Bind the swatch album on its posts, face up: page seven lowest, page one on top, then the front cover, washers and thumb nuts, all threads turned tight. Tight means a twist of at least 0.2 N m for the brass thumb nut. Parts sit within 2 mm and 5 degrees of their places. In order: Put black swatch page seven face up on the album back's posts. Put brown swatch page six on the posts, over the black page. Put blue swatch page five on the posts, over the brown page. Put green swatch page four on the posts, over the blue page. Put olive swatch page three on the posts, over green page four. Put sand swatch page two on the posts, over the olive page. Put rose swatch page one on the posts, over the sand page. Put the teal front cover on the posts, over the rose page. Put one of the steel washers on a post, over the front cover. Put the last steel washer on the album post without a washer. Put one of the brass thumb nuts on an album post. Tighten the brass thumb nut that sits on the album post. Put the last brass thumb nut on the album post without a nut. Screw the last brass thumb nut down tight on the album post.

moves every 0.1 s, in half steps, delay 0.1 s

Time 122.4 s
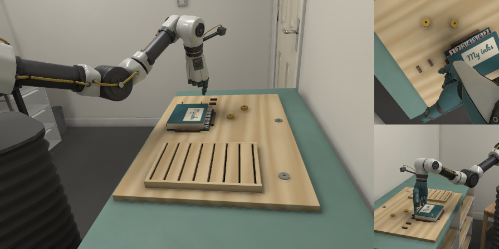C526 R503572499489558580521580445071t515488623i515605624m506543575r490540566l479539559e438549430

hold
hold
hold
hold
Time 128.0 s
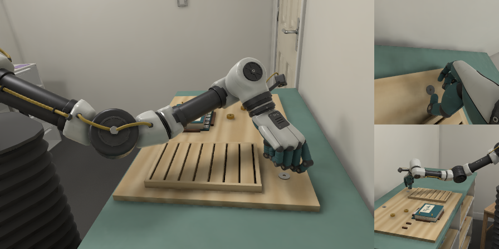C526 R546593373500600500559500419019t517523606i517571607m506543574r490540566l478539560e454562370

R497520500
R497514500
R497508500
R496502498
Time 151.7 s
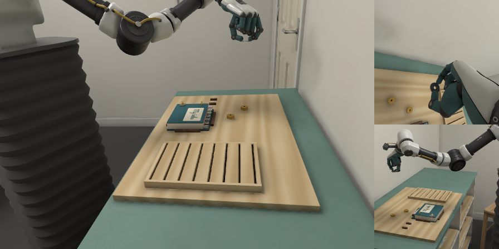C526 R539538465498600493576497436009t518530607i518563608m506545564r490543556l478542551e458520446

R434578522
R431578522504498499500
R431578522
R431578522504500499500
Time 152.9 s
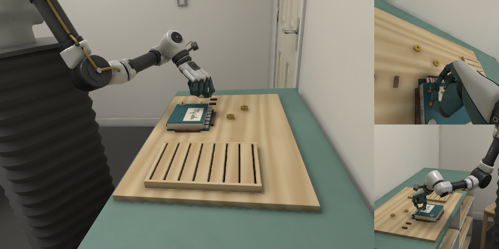C526 R503585477500600499577500436009t518530607i518563608m506545564r490543556l478542551e422545442

hold
R499496501
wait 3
R499500501
R501504501
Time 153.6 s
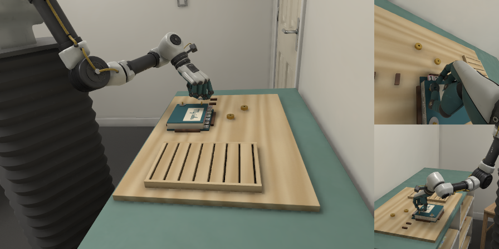C526 R503586477500600500577500436009t518530607i518563608m506545564r490543556l478542551e420545442

R501506501
R500504500
R499504499
R497504497
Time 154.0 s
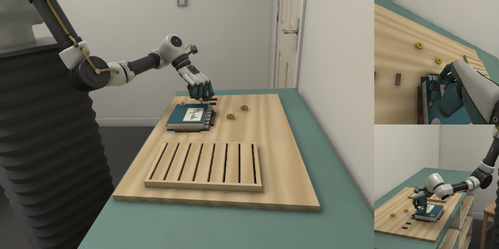C526 R503588477500600500577500436009t518530607i518563608m506545564r490543556l478542551e421545443

R497502497
R499502499
R499504499
R497504500
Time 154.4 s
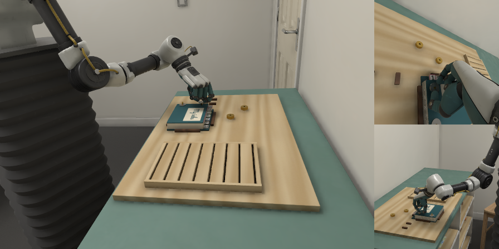C526 R503589476500600500577500436009t518529607i518563608m506545564r490543556l478542551e420546442

Rt499505498
hold
hold
R500500500t499505497
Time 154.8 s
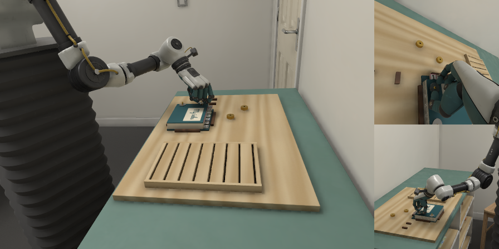C526 R503590476500600500577500436009t518529607i518563608m506545564r490543556l478542551e420546442

R500502500t499504498i500496499
R497504500t500501499i500499499
R497504500t500499500i500501500
R497504500t500496500i500503500
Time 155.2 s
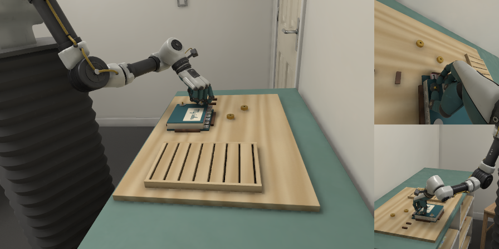C526 R503591476500600500577500436009t517529607i518563608m506545564r490543556l478542551e420546442

Rt500494502i500505500
R499496501t500496500m500500501r500500501l500500501
R499490501t500499499m500499505r500499502l501498503
R499482501m500499507r500498506l501497504
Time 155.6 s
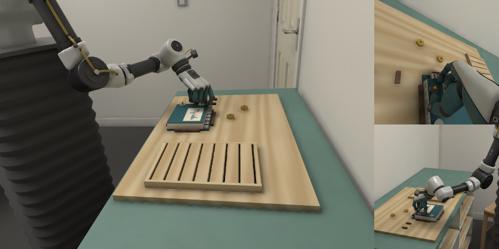C526 R503591476500600500577500436017t517524607i518568608m506544565r490542557l478541552e420546442

R499474501i499501500m500499507r500499504l500499504
R499474501m500500505l500500503
R499476501t500501500m500500503r500500502l500500503
hold
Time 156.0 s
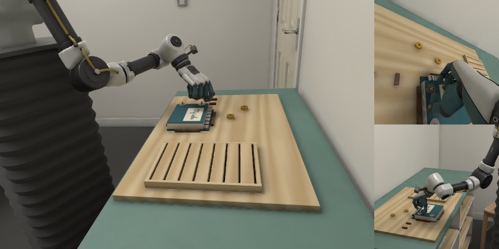C526 R503587476500600500577500436016t517525607i517569608m506543573r490541562l478540557e420545442

Rm500500501r500500502
Rr500500502l501500501
R499496501r500500502l501500501
hold
Rr500499501
Rr500499501
R500498503
hold
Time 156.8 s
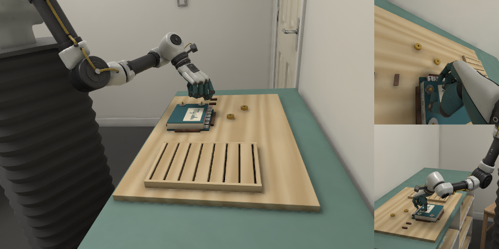C526 R503586476500600500577500436016t517526607i517569608m506543574r490540566l479539559e421545442

hold
hold
Rt500499501i500501502m500500501
Rt500494509i500508511m499501512
Rt500481516i502522517m499510532
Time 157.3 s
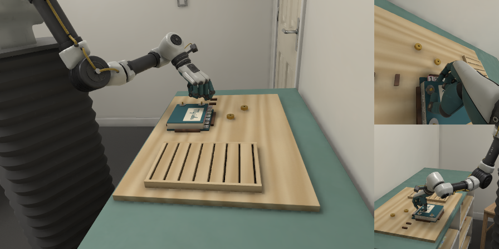C526 R503586477500600500577500436019t518524610i517572612m506543578r490540566l479539559e421545442

Rt500471515i502531513m499539546
Rt498471507i505525504m501559536
Ri504509499m501550515
Rt498492498i504504499m501525501
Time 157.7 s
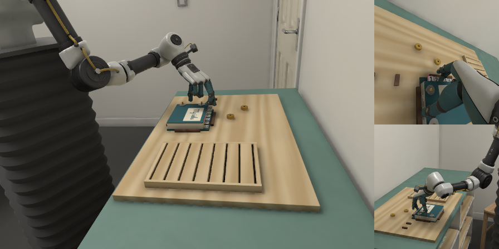C526 R503586477500600500577500436090t516492624i521604625m506591626r490540566l479539559e421545442

Rm501508499
Rm500503500
hold
hold
R500492500500494500500t500517501i500488501m500488500
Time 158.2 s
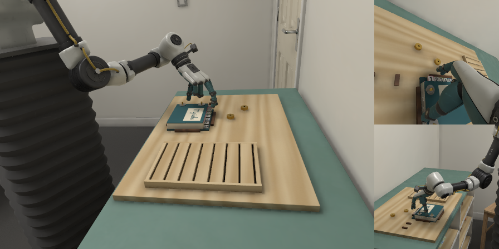C526 R503586477500600500577500436096t515488623i523606624m506606625r490540566l479539559e421545442

R503488497500486500500
R506482495500476500500t500514501i500487500m500489500
R507478493500470500500t500513500i500488500m500488500
R510474491500464500500t500515500i500487500m500488500
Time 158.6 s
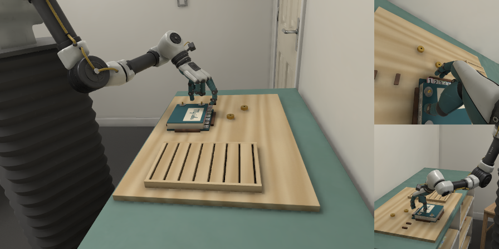C526 R505583476500600500586500448067t515508625i523589625m506591626r490540566l479539559e422544436

R513474488500462500500t500513500i500488500m500488500
R518476487500460500500t500503500i500489500m500488500
R520480487500460500500t500502500i500495500m500495500
R520482487500460500500t500502500i500496500m500495500
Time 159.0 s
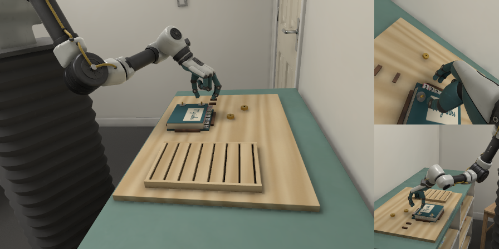C526 R508579473500600499597500475043t515518625i523575625m506576626r490540566l479539559e426540423

R520484487500462500500m500498500
R522488485500460500500m500497500
R523490484500460500500t500506499i500497500m500497499r500500499
R522494483500460500500t500501500i501500500m500499500r500500501
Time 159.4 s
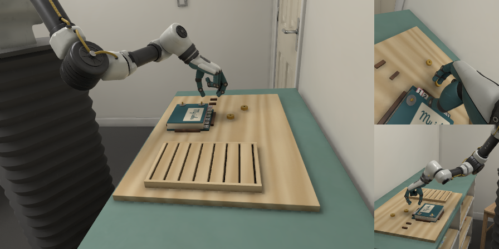C526 R513577470500600499600500500038t515520625i523573625m506574625r490540566l479539559e431533413

R522496483501462499500t500499500i500501500r500500501
R523498484501462499500
R525500483500460500500
R523502484500460500500
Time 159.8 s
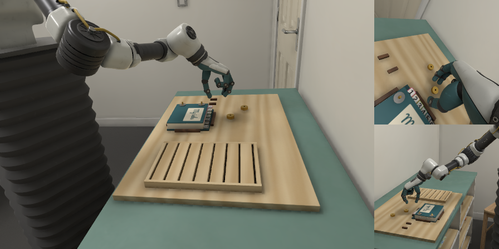C526 R518577466500600499595500532037t515521624i523573625m506573625r490540567l479539559e439518400

R523504484500462500500
R522508485500462500500
R520510487500460500500
R519514488500460500500
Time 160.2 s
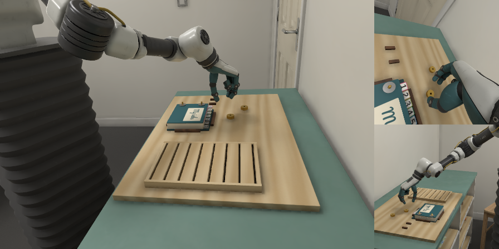C526 R523579463500600499584500554038t515521624i523573625m506573625r490540567l479539559e443511397

R519516488500460500500
R515518489500462500500
R512518492500466500500
R506514495500474500500
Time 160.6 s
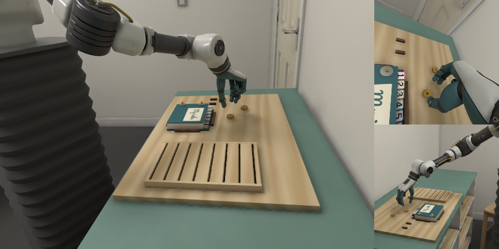C526 R527583460500600500564500577038t515521624i523573625m506573625r490540567l479539559e447510400

R501508499500480500500
hold
R499498501
hold
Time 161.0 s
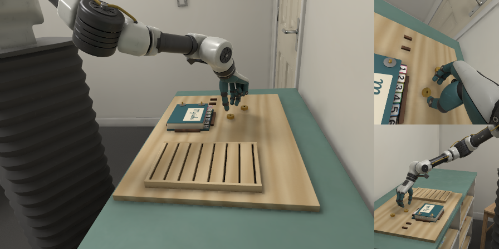C526 R528585459500600500557500582038t515521624i523573625m506573625r490540567l479539559e448511402

hold
R497506500
R497516500
R497528503
R497530503
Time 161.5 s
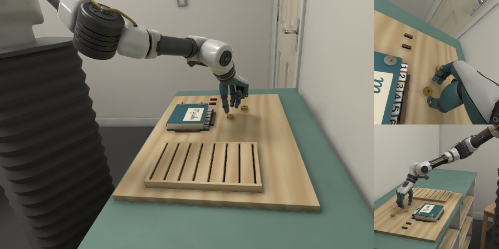C526 R528589459500600500557500582038t515521624i523573625m506573625r490540567l479539559e447514404

R496528501
R499522501
R499516501
R499510501
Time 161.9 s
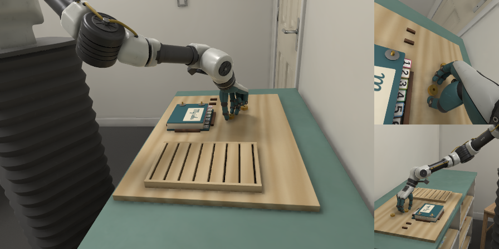C526 R528594459500600500557500582038t515521624i523573625m506573625r490540567l479539559e446518407

hold
hold
Rt500505500i501495500m500495500
hold
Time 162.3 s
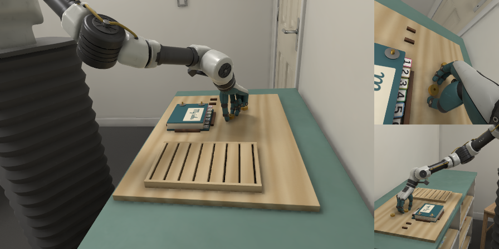C526 R528595459500600500557500582037t515520624i524572625m506572625r490540567l479539559e446519408

Ri500495500m500495500
Rt500506500i500495500m500495500
Ri500495500m500495500
Rt500506500i500494500m500495500
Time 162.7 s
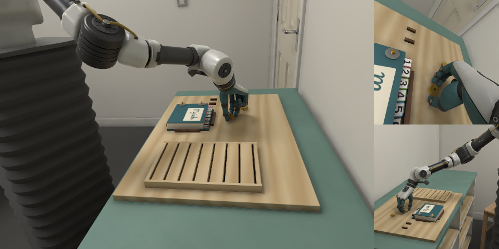C526 R527594459500600500557500582027t515523625i524566626m506565625r490540567l479539559e446519408

Rt500507500i500494500m500495500
Rt500508500i500494500m500495500
Rt500509499i500494500m500495500
Rt500505499i499497500m500494500
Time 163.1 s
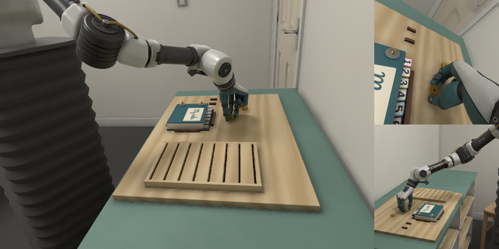C526 R527594459500600499557501582020t515525626i524560626m506559626r490540567l479539559e446519408

Rt501511497i499496498m500498498r500500499
Rt501520495i498493497m500495497r500500497l500500498
Rt502528491i498490496m500493495
Rt502529491m500492496r500500497l501500497
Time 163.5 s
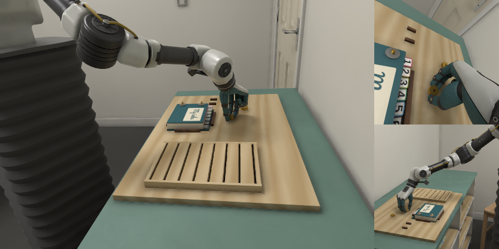C526 R527594459500600499557501582018t515526625i524559625m506558625r490540565l479539558e446519408

Rt502527491r500500497
R500496503i498489496m499491496r500500497l501501498
R500490503r500500497l500500498
R500482503t503522494i498490497m499492497r500500497l500500498
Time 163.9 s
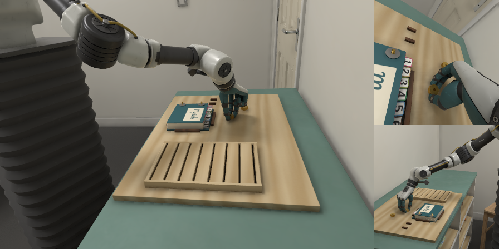C526 R527594459500600499557501582016t514528625i524560626m506558625r490540561l479540555e446519408

R497476503t503518495i498491497m500493497l500500498
R493476504500494500500r500501497l500501498
R490478504500488500500l500501498
R487474506500478500500
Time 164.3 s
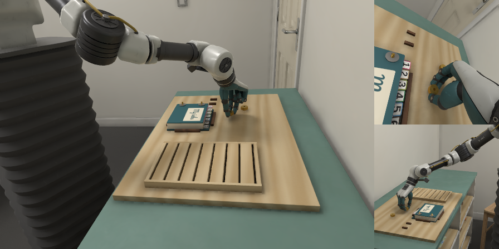C526 R527591460500600500555500584017t515528625i524560626m507559625r490540558l479540552e447516406

R484468509500470500500r499501499l500501499
R480464513500464500500t502519494i498490496m499492496
R474466513500462500500t502518495r500502499
R471468513500462500500
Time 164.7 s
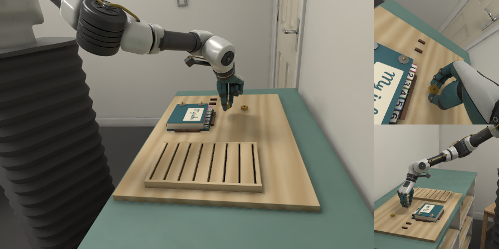C526 R524585461500600500535500594017t515528625i524560626m506559625r490541556l478542551e449511404

R468470515500462500500t502520494i499489496
R468474518501462501500t501518495i499490497m500493497
R465476518501462501500r499501500
R465480518500462500500t502519495
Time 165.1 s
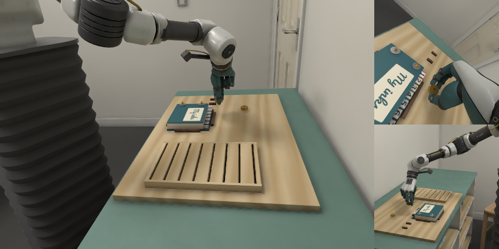C526 R518580464500600500508500600017t515528625i525560626m506559625r490543556l478542551e452506402

R464482519499462501500t502518495
R462486521499462501500
R462488521500462500500
R461492519500462500500
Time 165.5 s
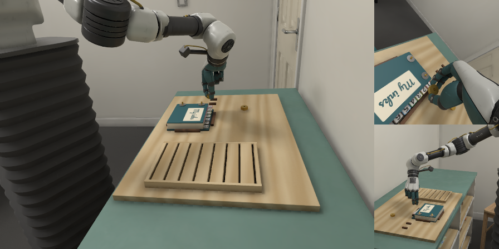C526 R510577468500600500481500598017t515528625i525560626m506559625r490543556l478542551e453506404

R461492519499462501500
R459494521499460501500
R461496522500462500500
R461500519500462500500
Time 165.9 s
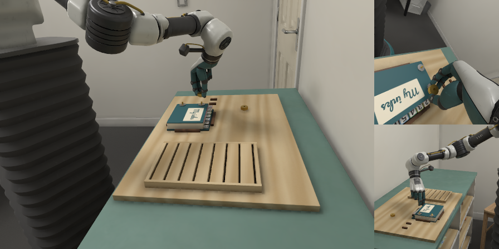C526 R502576472500600500454500589017t515528625i525560626m506559625r490543556l478542551e452511407

R461502519500462500500
R461504519500462500500
R462504521499462501500
R462506521499462501500
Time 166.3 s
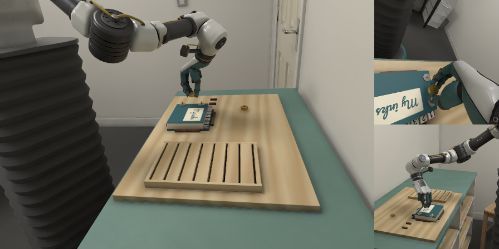C526 R494578477500600500429500571017t515528625i525560626m506559625r490543556l478542551e450519415

R464510519500462500500
R467512517500464500500
R470514514499466501500
R477510510499474501500
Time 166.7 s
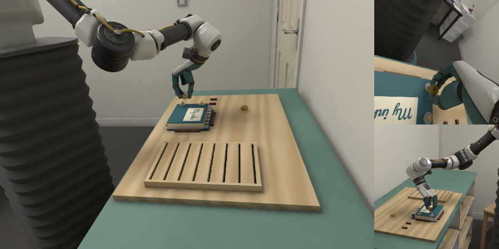C526 R488580480500600500415500552017t515528625i525560626m506559625r490543556l478542551e448524421

R483508508500484500500
R493502504500492500500
R496498501
hold
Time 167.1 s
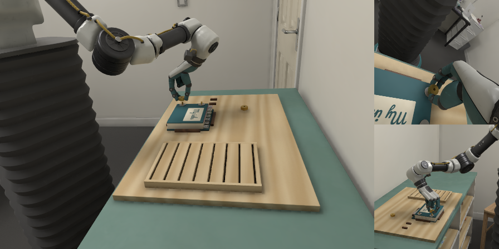C526 R485582481500600500409500542017t515528625i525560626m506559625r490543556l478542551e446528427

Rt503518495
hold
hold
R499500501
